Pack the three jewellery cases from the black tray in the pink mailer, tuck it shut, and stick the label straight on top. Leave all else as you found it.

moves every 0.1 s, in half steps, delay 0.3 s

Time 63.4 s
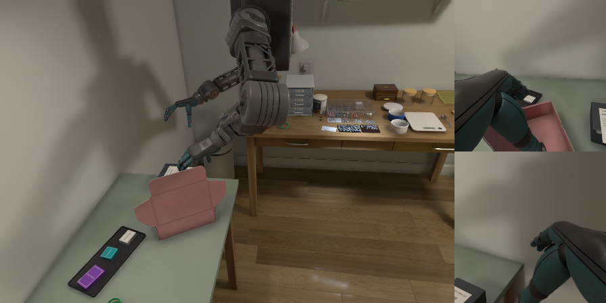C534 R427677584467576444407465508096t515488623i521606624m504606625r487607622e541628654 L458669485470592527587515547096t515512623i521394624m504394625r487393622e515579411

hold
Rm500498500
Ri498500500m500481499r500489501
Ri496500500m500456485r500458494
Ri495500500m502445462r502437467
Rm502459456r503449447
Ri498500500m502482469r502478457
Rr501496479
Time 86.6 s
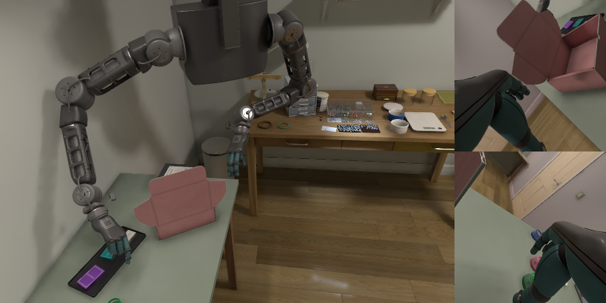C534 R398704412501595468578479442048t515504625i515590625m506544574r490540566e361602501 L495693505510594468543525587096t515512623i521394624m504394625r487393622e576648595

hold
hold
R494504492499500502500 L498498499501504498500
R486506483496500505500 L496492501502510494500
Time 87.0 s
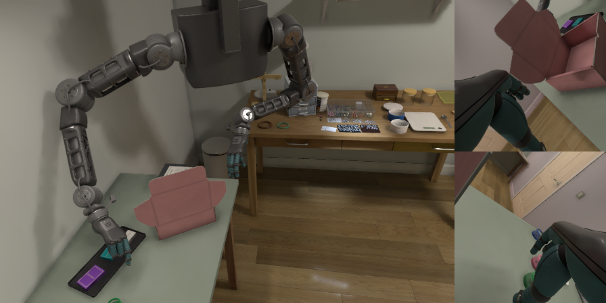C534 R398706412501595468579479442048t515504625i515590625m506544574r490540566e361603501 L495694505510594468543525587096t515512623i521394624m504394625r487393622e576650595

R476506476496498507500 L491486502500520492500
R466506475495498511500 L486480504501526488500
R456504473494498513500 L484476504502530486500
R449506475494498515500 L484476504502532486500
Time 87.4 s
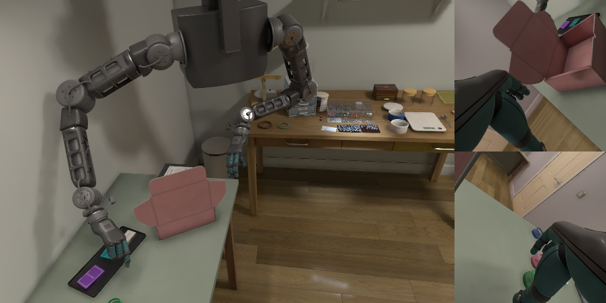C534 R397707411500595468579480442048t515504625i515590625m506544574r490540566e361604501 L495694505511594468545524586096t515512623i521394624m504394625r487393622e577650594

R444502484491498518500 L486476504503534484500
R442502500489496522500 L486476504503534484500
R444506515489496522500 L484476506503532484500
R453510524488498519500 L484476506502532486500e508508450
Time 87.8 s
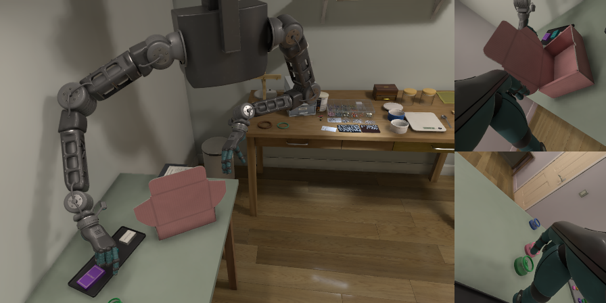C534 R387708404492593463581485444048t515504625i515590625m506544574r490540566e363606498 L491689506513593466566518573096t515512623i521394624m504394625r487393622e580651587

R464514529491498518500 L484476504502532486500e506506450
R473514530491498516500 L487478502502528486500e501504454
R481510524492498512500 L489482501501522490500e497502468
R488512521495498509500 L495490503502514494500e500502479
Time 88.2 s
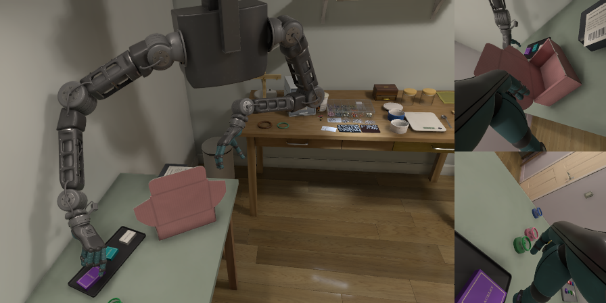C534 R375709406479587456584493447048t515504625i515590625m506544574r490540566e361606503 L488683507515592463584508554096t515512623i521394624m504394625r487393622e582652578

R495506511498500506500 L498496501
L498498499500502500500
R500500500
hold
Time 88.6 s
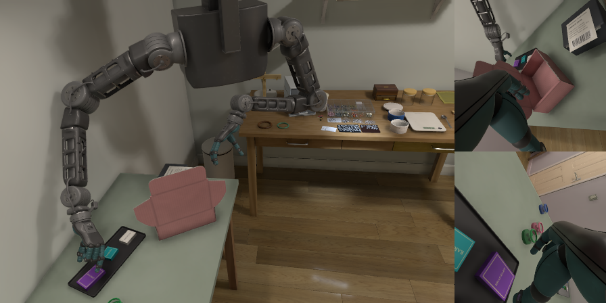C534 R370711411471582451586499448048t515504625i515590625m506544574r490540566e360609510 L486679508516591461592500539096t515512623i521394624m504394625r487393622e582653570

hold
hold
R497510497
R495524494
R494540492
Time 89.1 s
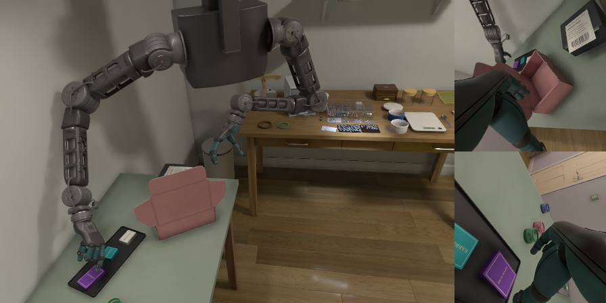C534 R370712412470582451585500448048t515504625i515590625m506544574r490540566e360609510 L486679508516591461593500538096t515512623i521394624m504394625r487393622e582653570

R492550491
R493550494
R497544497
R500532500
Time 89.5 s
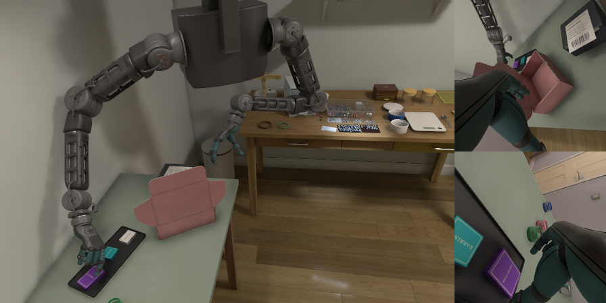C534 R368717411470582451585500448048t515504625i515590625m506544574r490540566e363613509 L485679508516591461593500538096t515512623i521394624m504394625r487393622e582653570

R500520500
R500512500
R500508500
R499508502
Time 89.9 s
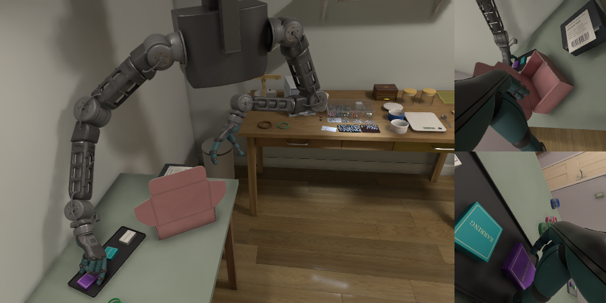C534 R367726410470582451585500448048t515504625i515590625m506544574r490540566e368622507 L486679508516591461593500538096t515512623i521394624m504394625r487393622e582653570

hold
Rt502501500
Rt503501500
Rt503504500i501494500
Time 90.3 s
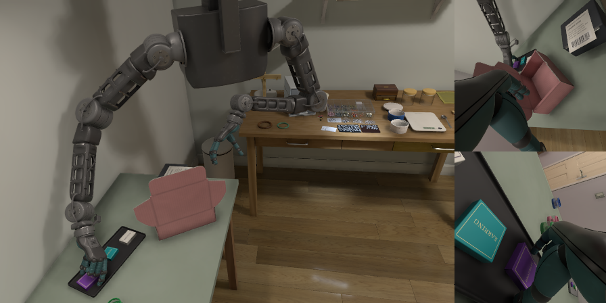C534 R367727410470582451585500448048t513503624i514590625m506544574r490540566e369623506 L485679508516591461593500538096t515512623i521394624m504394625r487393622e582653570

R499502502t502505500
R499500502
R499500504t501505500i500494500
Rt501505500i500494500
Rt501505500i500494500
R500500500i501495500
Rt501504500i501495500
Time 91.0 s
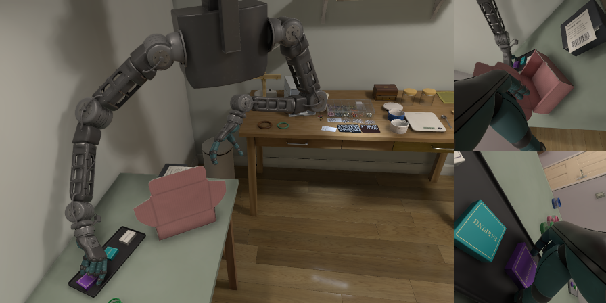C534 R367727410470582451585500448042t514507624i515585625m506544574r490540566e369623506 L485679508516591461593500538096t515512623i521394624m504394625r487393622e582653570

Rt500504500i500495500
Rt500504500i500495500
Rt501500500i500500501
Rt501506500i501494500m500500499r500500499
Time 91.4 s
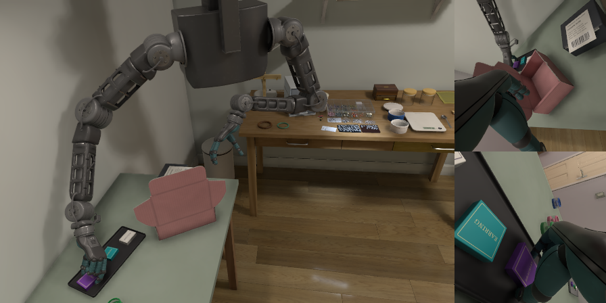C534 R367727410470582451585500448034t515512624i515578625m506544574r490540566e369623506 L485679508516591461593500538096t515512623i521394624m504394625r487393622e582653570

Rt502513499i502488498m500500497r500500497
Rt501518498i502483497
Rm500500497r500500497
R500494500t501519497i502482496m500500497r500500497
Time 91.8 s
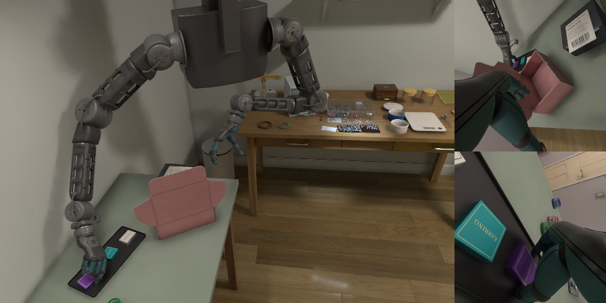C534 R367727410470582451585500448031t515514624i515576626m506544573r490540565e369623506 L485679508516591461593500538096t515512623i521394624m504394625r487393622e582653570

R500486500m500500497
R498472499m500500497r500500497
R498462499
R500458500m500500497r500501497
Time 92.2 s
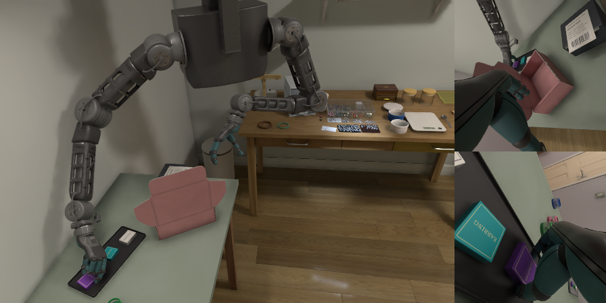C534 R367726410470582451585500448029t515515624i515575625m506544569r490540561e369622507 L486679508516591461593500538096t515512623i521394624m504394625r487393622e582653570

R500460500
R500470500m500500497r500501498
R500482500
R500492500
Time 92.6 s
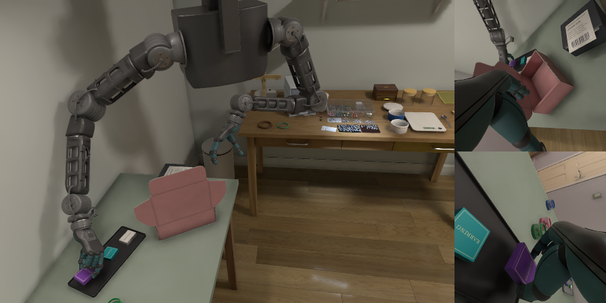C534 R367718410470582451585500448029t515515624i515575625m506544566r490541558e364616508 L485679508516591461593500538096t515512623i521394624m504394625r487393622e582653570

R500496500m500501499r500501499
hold
hold
hold
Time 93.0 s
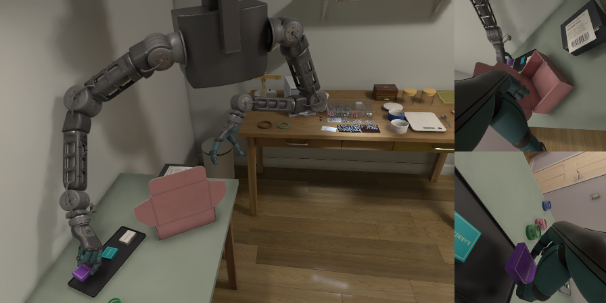C534 R367714410470582451585500448029t515515624i515575625m506544564r490541557e362612508 L486679508516591461593500538096t515512623i521394624m504394625r487393622e582653570

R501500498
R504498495
R509496490500504500500
R513496485500506500500
R515494484500506500500e502494486
R513494485500508500500e501490484
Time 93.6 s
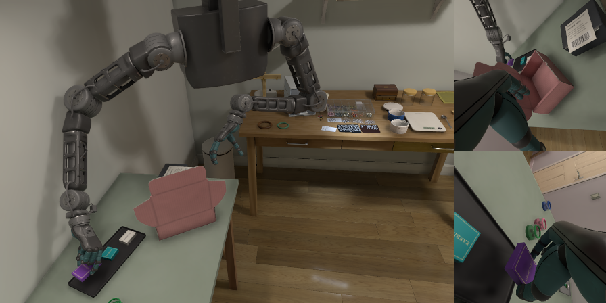C534 R368714410470582451585500448030t515515624i515575625m506545563r490542556e362611508 L486679508516591461593500538096t515512623i521394624m504394625r487393622e582653570

R510494486500510500500e500492487
R510494488500510500500e500498494
R509494490500510500500e501502498
R510496495498512499500e501508504
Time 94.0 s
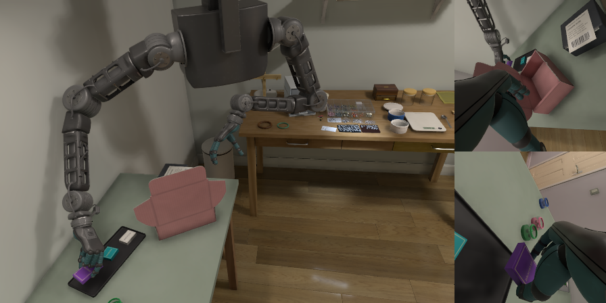C534 R370713406468582453583500444030t515515624i515575625m506545563r490542556e362610505 L485679508516591461593500538096t515512623i521394624m504394625r487393622e582653570

R508498500500512500500
R508500507500510500500
R510502509500508500500e506532535
R509502513500506500500e511538543
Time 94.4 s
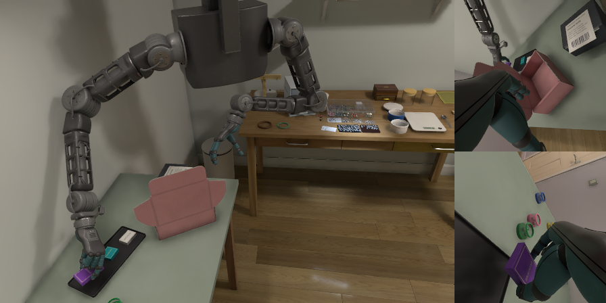C534 R372712404464582455578499437030t515515624i515575625m506545563r490542556e362611505 L485679508516591461593500538096t515512623i521394624m504394625r487393622e582653570

R510502517500504500500e513542548
R509502519e517544551
R511500520500498500500e520546552
R515498521500496500500e525544551
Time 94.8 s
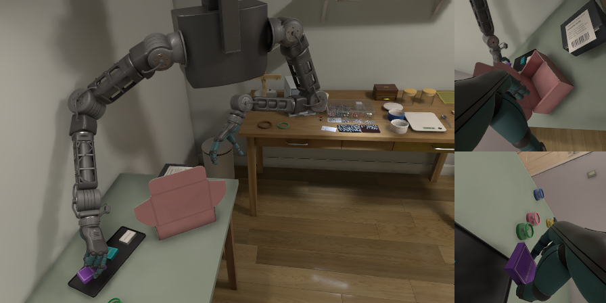C534 R374712406461582458573499432030t515515624i515575625m506545563r490542556e364617512 L486679508516591461593500538096t515512623i521394624m504394625r487393622e582653570

R515498521499494502500e529544550
R515496521499490502500e534544547
R517494522500488500500e537542544
R517492520500488500500e538538540
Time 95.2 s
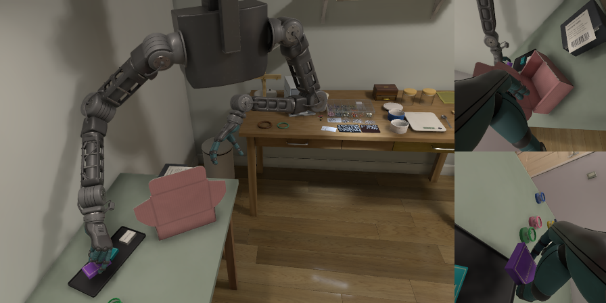C534 R376712410462582458573499432030t515515624i515575625m506545563r490542556e368626523 L486679508516591461593500538096t515512623i521394624m504394625r487393622e582653570

R517490520500488500500e537534536
R517486520500486500500e533528530
R516484517500486500500e526520524
R513486514499488502500e518512518
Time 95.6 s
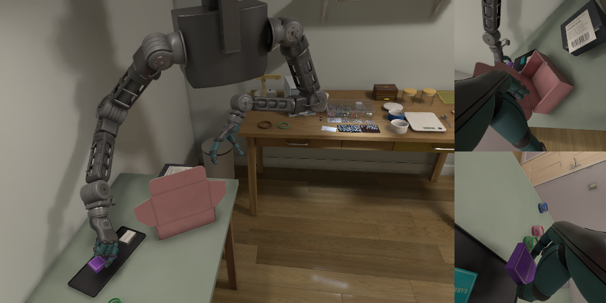C534 R380711416465582455579500438030t515515624i515575625m506545563r490542556e376635533 L485679508516591461593500538096t515512623i521394624m504394625r487393622e582653570

R510490509500492500500e511508512
R505494506500496500500e507504506
R502496501500498500500
hold
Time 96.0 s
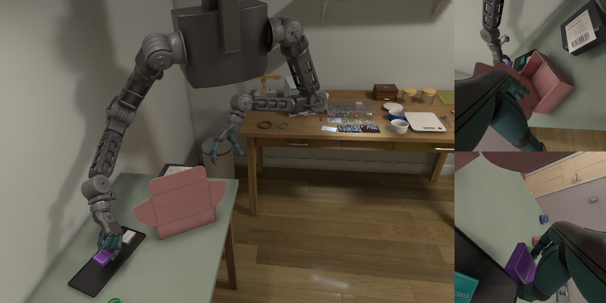C534 R383708419469582452584500446030t515515624i515575625m506545563r490542556e381639538 L486679508516591461593500538096t515512623i521394624m504394625r487393622e582653570

hold
hold
R498498514500494500500
R494494534500488500500
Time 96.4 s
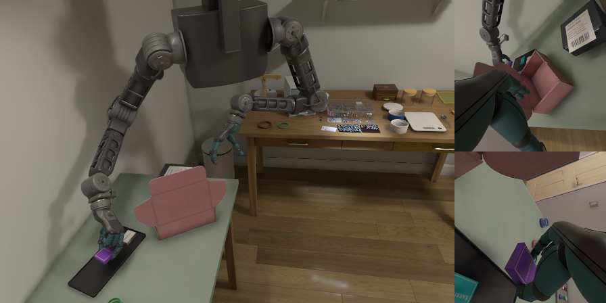C534 R384707420470582451585500448030t515515624i515575625m506545563r490542556e382640539 L485679508516591461593500538096t515512623i521394624m504394625r487393622e582653570

R488490561500480500500
R489486582500472500500
R495484594500468500500t502518497r500501500
R507482598501466498500
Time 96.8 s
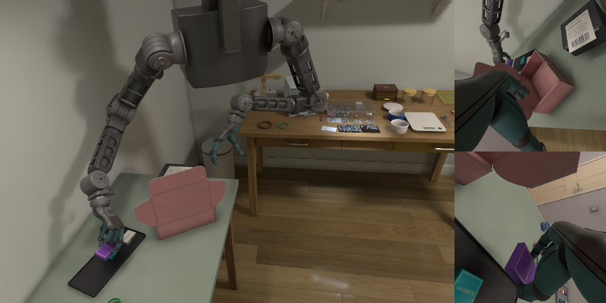C534 R383706425473582449588500453030t515515624i515575625m506545563r490542556e381638542 L485679508516591461593500538096t515512623i521394624m504394625r487393622e582653570

R524482597501466498500
R540482591498466499500
R558486579500464500500
R572488567500464500500
